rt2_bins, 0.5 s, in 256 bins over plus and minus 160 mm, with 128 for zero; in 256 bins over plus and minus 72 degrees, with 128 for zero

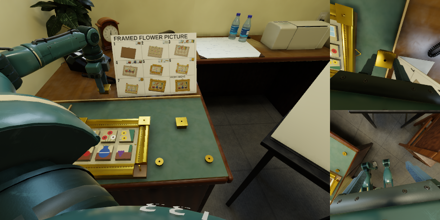R 374 -184 1047, 0 0 -100, 0 -100 0, 110. L 395 618 875, 0 0 -100, 77 64 -1, 47. Base. Head 37 43. Camera 97 51 1273, 58 44 -68, 61 -80 0

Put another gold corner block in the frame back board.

0 128 128 128 128 128 128 0 128 128 128 128 128 128 168 69 107 123 128 128
